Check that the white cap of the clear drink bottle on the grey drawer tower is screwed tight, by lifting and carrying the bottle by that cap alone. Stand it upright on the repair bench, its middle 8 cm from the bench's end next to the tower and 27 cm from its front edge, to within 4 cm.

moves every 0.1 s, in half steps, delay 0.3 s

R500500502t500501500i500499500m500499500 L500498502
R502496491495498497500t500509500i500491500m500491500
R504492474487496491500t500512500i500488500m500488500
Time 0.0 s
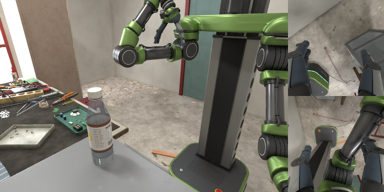C523 R531525478497600494417500556126t500425646i512574647m488574647e476541469 L583680294494599490403492479126t500575645i512426647m488426647e627616387

R504486450476494487500t500511500i500489500m500489500
R498482426465494484500t500510499i500490499m500490499
R486478406459496484500t500511500i500489500m500489500
R472474390453498485500t500511500i500489500m500489500
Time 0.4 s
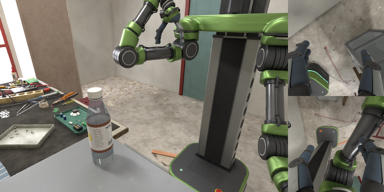C523 R531525477498600493417503556116t500432646i512566647m488566647e476541469 L583680294494599490403492478126t500575645i512426647m488426647e627616387

R457474381450502490500t500512500i500488500m500488500
R446476376451506496500t500511500i500489500m500489500
R439478373454508499500t500511500i500489500m500489500
R434482372457508503500t500501500i500499500m500499500
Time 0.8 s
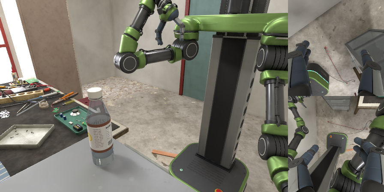C523 R529521461508595470417523550088t500447646i512552647m488552647e477548468 L583680294494599490403492478126t500575645i512426647m488426647e627616387

R432486371463510507500t500509499i500493499m500493499
R430490369466512511500t500504500i500496500m500496500
R431494369470514514500i500495500m500495500
R433498368473514515500t500507499i500494500m500494500
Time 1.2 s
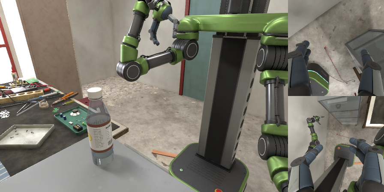C523 R521518443508587451418534547068t500457646i512542647m488542647e480557465 L583680294494599490403492478126t500575645i512426647m488426647e627616387

R435502368476514519500t500517497i500487498m500487498
R437504365481516521500t500501500i500499500m500499500
R441508364484516525500i500503500m500503500
R443510364489518530500t500491502
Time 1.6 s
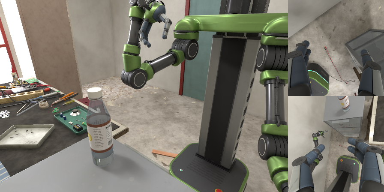C523 R510517422500578437419537546059t500462646i512537647m488537647e487565459 L583680294494599490403492478126t500575645i512426647m488426647e627616387

R446516363492520535500
R449518364498520542500t500498500
R454520369503520545500
R461520380508520548500
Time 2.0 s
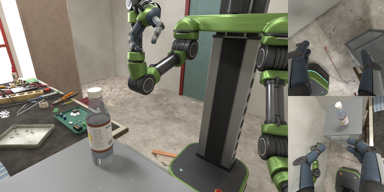C523 R499518397484570431419531550056t500463646i512536646m488536646e496569450 L583680294494599490403492478126t500575645i512426647m488426647e627616387

R469518394512518548500
R476516407516516547500
R482512422518514545500
R488510437517512541500
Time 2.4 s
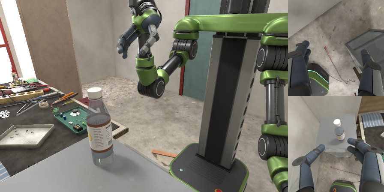C523 R491521377461565435420511559057t500462646i512537646m488537646e508570441 L583680294494599490403492478126t500575645i512426647m488426647e627616387

R493506456514508531500
R498502476509504520500
hold
hold
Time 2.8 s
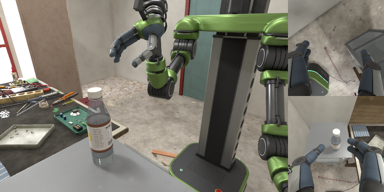C523 R487524364442560444425487564058t500462646i512537646m488537646e518569434 L583680294494599490403492478126t500575645i512426647m488426647e627616387

hold
hold
hold
hold
R499498504
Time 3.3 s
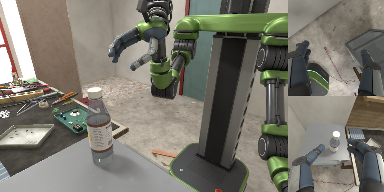C523 R487524362438558447426480565058t500462646i512537646m488537646e522568432 L583680294494599490403492478126t500575645i512426647m488426647e627616387

R500498506
hold
hold
R499498504
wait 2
R488506495
R477516483
R462530471498502500500
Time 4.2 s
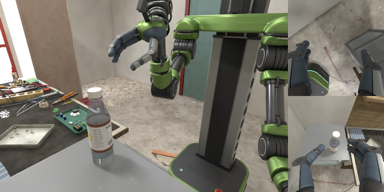C523 R487524362438558447426480565058t500462646i512537646m488537646e522568432 L583680294494599490403492478126t500575645i512426647m488426647e627616387

R451538463
R446544458
R444546457
R448544458
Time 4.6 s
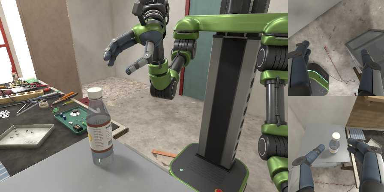C523 R483526359438557447427481565058t500462646i512537646m488537646e521569433 L583680294494599490403492478126t500575645i512426647m488426647e627616387

R454540464
R462532473
R472524480
R482514488
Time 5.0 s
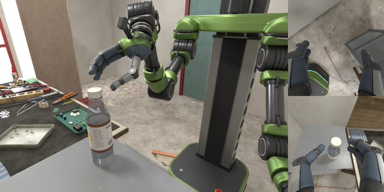C523 R475534352437557447427481566058t500462646i512537646m488537646e519571434 L583680294494599490403492478126t500575645i512426647m488426647e627616387

hold
hold
hold
hold
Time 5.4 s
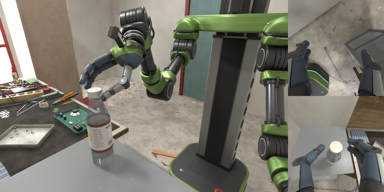C523 R470538348437557447427481566058t500462646i512537646m488537646e517571435 L583680294494599490403492478126t500575645i512426647m488426647e627616387

Rt500508500i500492500m500492500
Rt500512500i500488500m500488500
Rt500512500i500488500m500488500
Rt500512500i500488500m500488500
Rt500504499i500498500m500498500
Rt500513496i500491498m500491498
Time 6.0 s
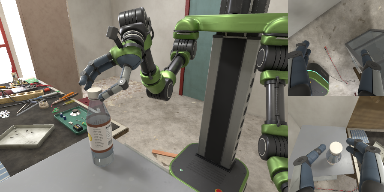C523 R470538348437557447427481566052t500465646i512534646m488534646e517571435 L583680294494599490403492478126t500575645i512426647m488426647e627616387

Rt500501500i500499500m500499500
Rt500510497i500492498m500492498
Rt500517494i500488496m500483495
Rt500523490i500484494m500479493
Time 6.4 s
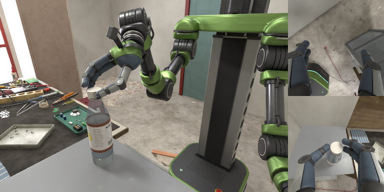C523 R470538348437557447427481566029t500477645i512523646m488524646e517571435 L583680294494599490403492478126t500575645i512426647m488426647e627616387

R499494504t500518492i500489496m500480493
R499484504t500511496i500498500m500483495
R496472509t500505500i500505503m500484496
R489462515t500504500i500506503m500484496
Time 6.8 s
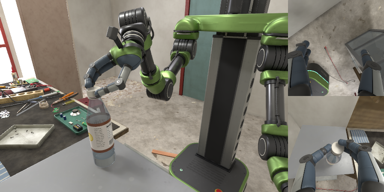C523 R470538348437557447427481566018t500483644i512511643m488525647e517571435 L583680294494599490403492478126t500575645i512426647m488426647e627616387

R477460524500502498500t500504499i500505502m500485496
R464464538500506498500t500505498i500504501m500488496
R450472548500510498500t500503499i500504501m500489497
R443482558500512500500i500504501m500490497
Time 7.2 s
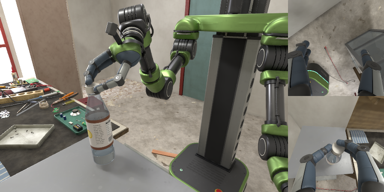C523 R470535349437557447427481566018t500482644i512510643m488525647e516569435 L583680294494599490403492478126t500575645i512426647m488426647e627616387

R441490558500514500500i500502501m500489497
R444494557500512500500t500506498m500488496
R451496550500512500500t500507498i500499500
R459498541
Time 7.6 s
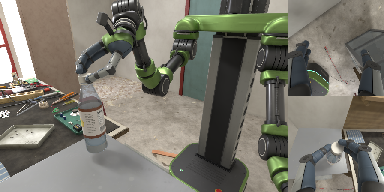C523 R463530355436558449430481568022t500480645i512515644m488524647e512566436 L583680294494599490403492478126t500575645i512426647m488426647e627616387

R469498531500506500500i500498500m500488497
R483498521
hold
hold
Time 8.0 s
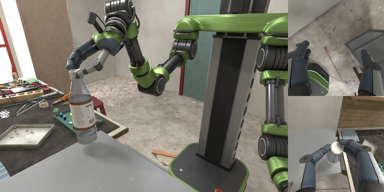C523 R455530362433558454434481573022t500480645i512515645m488524647e507567440 L583680294494599490403492478126t500575645i512426647m488426647e627616387

Rt500506498i500501500m500490497
hold
Rt500505499i500502500m500491498
hold
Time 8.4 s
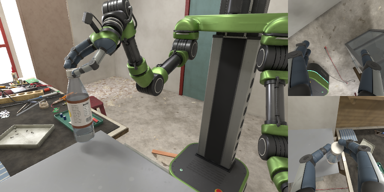C523 R453530365432558454435481573021t500480645i512514645m488524647e506567441 L583680294494599490403492478126t500575645i512426647m488426647e627616387

Rm500490497
R494498508500502500500
R482496519500504500500
R465496534500506500500
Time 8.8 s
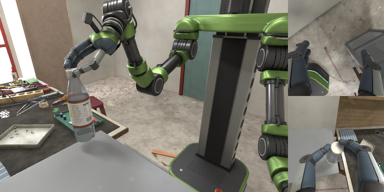C523 R452530365432558455435481574022t500480645i512515645m488524647e506567441 L583680294494599490403492478126t500575645i512426647m488426647e627616387

R450496548500510500500
R437500561500512500500
R424506575500514502500
R412518584500516502500
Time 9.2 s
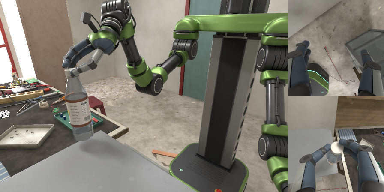C523 R450530366431558456436481575023t500480645i512516645m488523647e505567441 L583680294494599490403492478126t500575645i512426647m488426647e627616387

R406532592502518501500
R404550593502520501500
R409570587502520501500
R420586576500520502500
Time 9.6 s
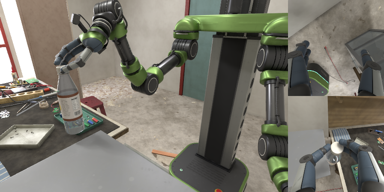C523 R439531377428557461441481579023t500480645i512516645m488523647e499568447 L583680294494599490403492478126t500575645i512426647m488426647e627616387

R435602562500520502500
R454606547500516500500
R469604533502512500500
R483592521
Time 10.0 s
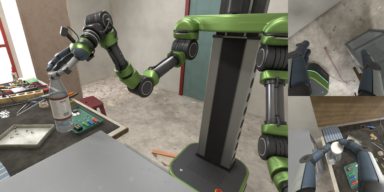C523 R425540390424557469450480584023t500480645i512516645m488523647e494575455 L583680294494599490403492478126t500575645i512426647m488426647e627616387

R491578513
R498562507
R499546504
R500534502
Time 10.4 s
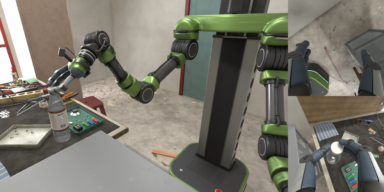C523 R418557396422557475456479588023t500480645i512516645m488523647e496587461 L583680294494599490403492478126t500575645i512426647m488426647e627616387

R500524502
R502518501
hold
hold
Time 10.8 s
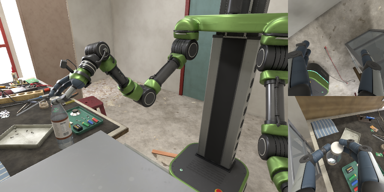C523 R417565397422557475457479588023t500479645i512516645m488523647e499592464 L583680294494599490403492478126t500575645i512426647m488426647e627616387

hold
hold
R499500502t500503499m500495499
Rt500499500m500499500
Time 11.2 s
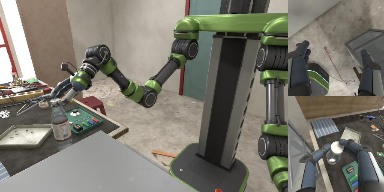C523 R418567397422557475457479588023t500480645i512516645m488523647e500594464 L583680294494599490403492478126t500575645i512426647m488426647e627616387

R500498502t500498500i500502500m500501500
R503498503t500497500i500503500m500503500
R514488507t500496500i500505500m500504500
R530478511t500491500i500510501m500508500
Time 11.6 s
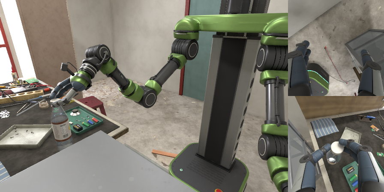C523 R418567397422557475457479588023t500479645i512516645m488524647e499594464 L583680294494599490403492478126t500575645i512426647m488426647e627616387

R548462517t500484500i500519501m500515500
R563452521t500478500i500525502m500521500
R579442525t500474500i500529501m500526500
R587436527t500472499i500529500m500528499
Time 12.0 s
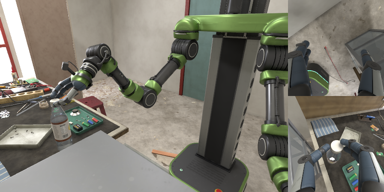C523 R419566397422557475457479588033t500474646i512520645m488528647e500594464 L583680294494599490403492478126t500575645i512426647m488426647e627616387

R586436528t500472500i500530500m500524500
R579440527t500480500i500522500
R566452522i500514499m500511499
R550464518t500495499
